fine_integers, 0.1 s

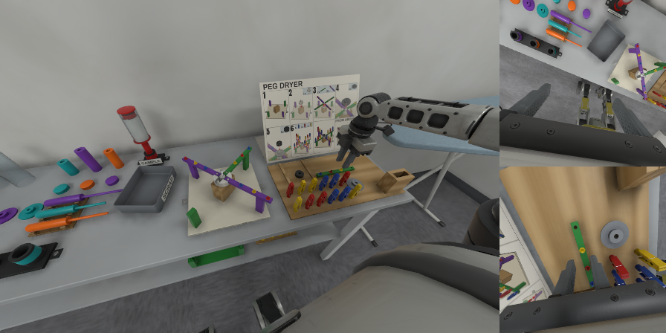R 378 -520 62, 0 1 -100, -98 21 0, 27. L 437 230 425, 0 0 -100, 0 -100 0, 110. Base. Head -24 45. Camera 114 -33 474, 65 -29 -71, -41 -91 0
37768,-51961,6180,-19693,24435,99,2670,43720,22962,42468,31412,-1,1,11000,0,0,0,-4192,7842

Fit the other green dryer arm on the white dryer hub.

37160,-54306,5680,-20199,24124,27,2670,43721,22965,42464,31417,-1,-1,11000,7,4,-2,-4193,7839
